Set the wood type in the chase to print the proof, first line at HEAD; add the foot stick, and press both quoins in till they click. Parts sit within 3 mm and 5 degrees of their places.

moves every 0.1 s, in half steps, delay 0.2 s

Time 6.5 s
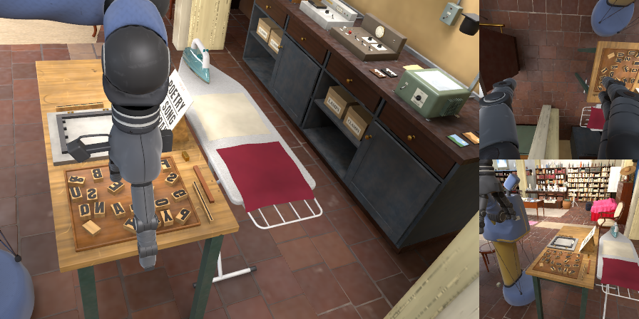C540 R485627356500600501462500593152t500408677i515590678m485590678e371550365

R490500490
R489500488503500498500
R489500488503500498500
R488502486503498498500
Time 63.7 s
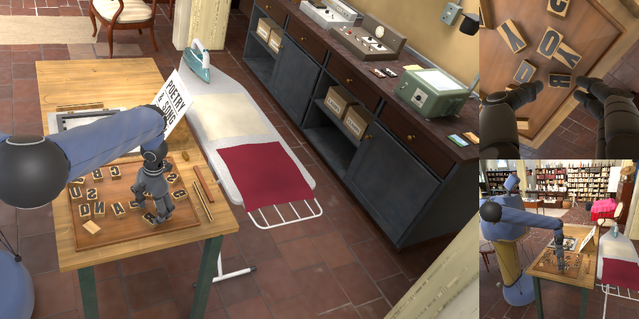C540 R477752464500600501582500443057t500459676i515539678m485539678e437625371

R496520498498504501500
R496528501
R497528502
R496522501
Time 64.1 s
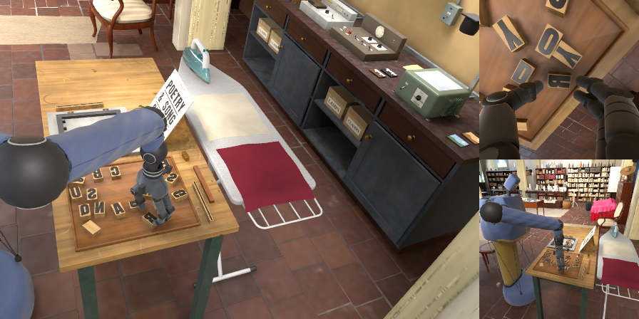C540 R477755463500600500581500441057t500459676i515539678m485539678e438627372

R496514501
hold
R498498501
Rm500501500
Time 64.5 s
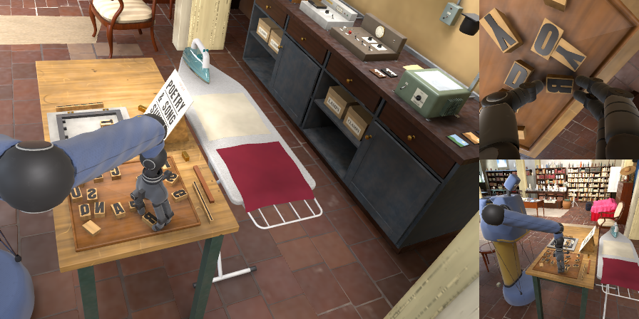C540 R477760463500600500581500441057t500459676i515539678m485539678e439629372

hold
Rt500503500i500496500m500496500
Rt500511500i500489500m500490500
Rt500502500i500498500m500498500
Rt500506499i500495499m500496499
Rt500509498i500493498m500494498
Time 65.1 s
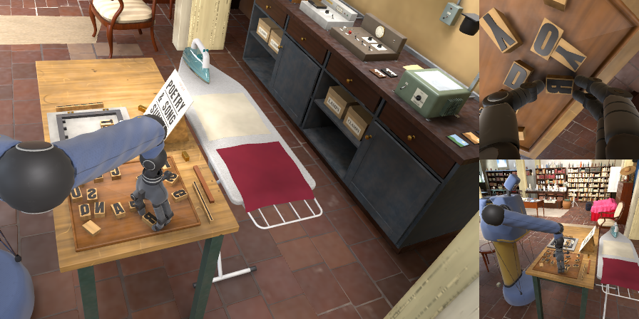C540 R477760463500600500581500441049t500463676i515535678m485535678e439629372

hold
Rt500509498i500492498m500492499
R498488501t500509498
R497478502
R497464502
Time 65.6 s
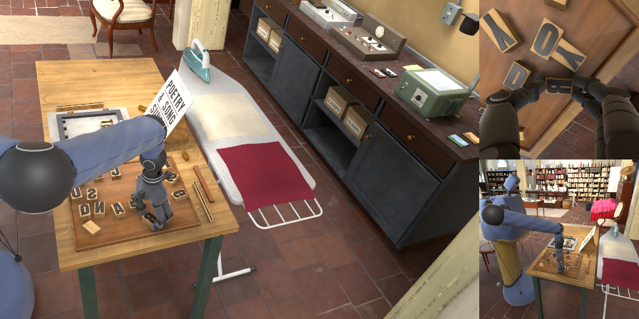C540 R477759463500600500581500441046t500465676i515534678m485534678e439629372

R493456505500502500500e493478497
R489452512500506500500
R484456523498512501500
R478472538498518501500
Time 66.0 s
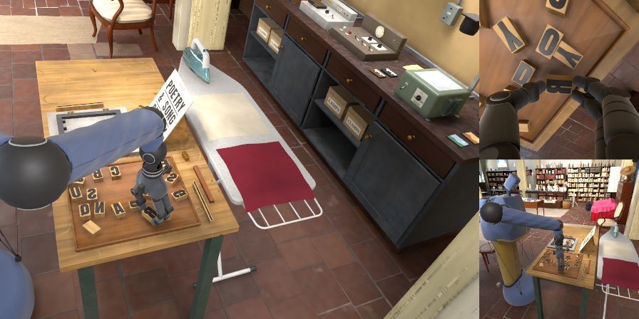C540 R476750465500600500579500439046t500465676i515534678m485534678e437624371

R471484549500522500500
R463492562500528500500
R456496573500536500500
R450498586500542500500e524502569
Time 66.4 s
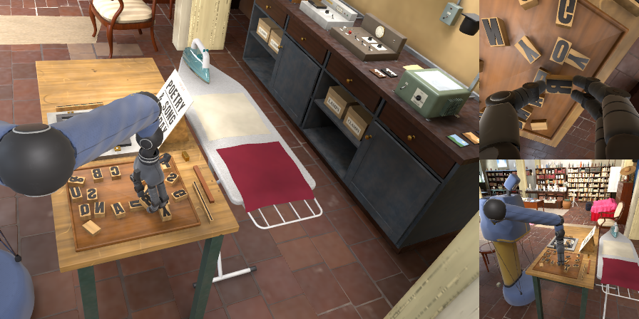C540 R471748475500600500568500427046t500465676i515534678m485534678e440623378

R446496597500546500500e525500580
R436496608501552502500e525506592
R434498612501556502500e524512593
R434498615500556500500e522514602
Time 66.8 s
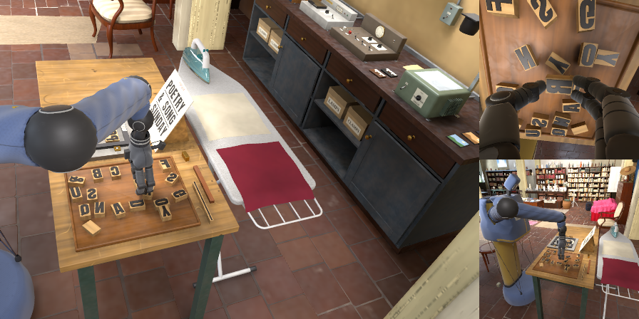C540 R458747498500600499535499406046t500465676i515534678m485534678e445622396

R432498616500558500500e519514607
R432496616501558502500e513514606
R432498616501556502500e503496613
R432496616500556500500e494482621
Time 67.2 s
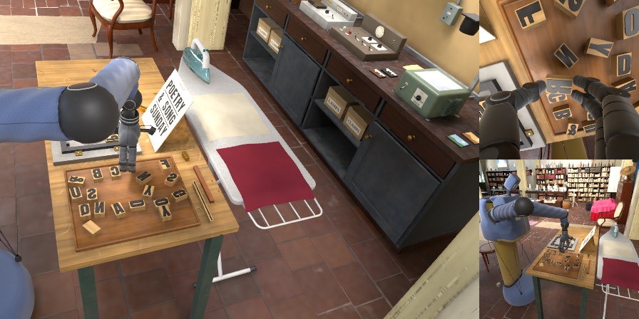C540 R444748523499600499492499400046t500465676i515534678m485534678e449624419

R433496617502558499500e492496618
R434498615502558499500e492516611
R434498615500556500500e491526609
R434498612501554502500e480512611
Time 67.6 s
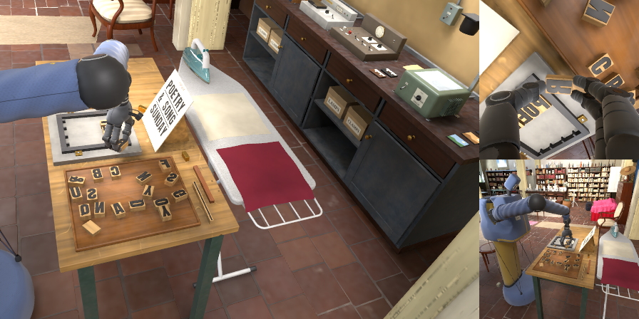C540 R433747545500600499456499410046t500465676i515534678m485534678e447623446

R436498611503554500500e469490612
R440496603502550499500e467496603
R447496588500544500500e475516586
R456500573500538500500e481524570
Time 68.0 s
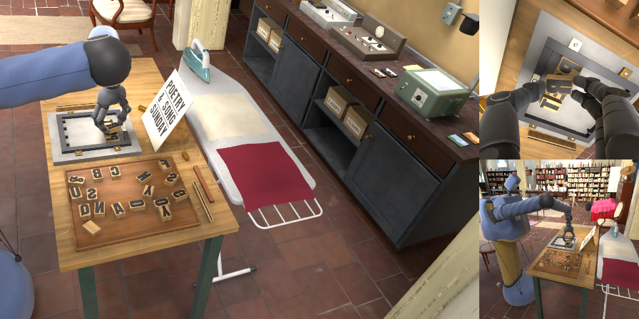C540 R420747569499600499425499434046t500465676i515534678m485533678e442622470

R464498564502532499500e481520560
R469502553502526499500
R474504540502520499500
R482506527502512499500e488506528
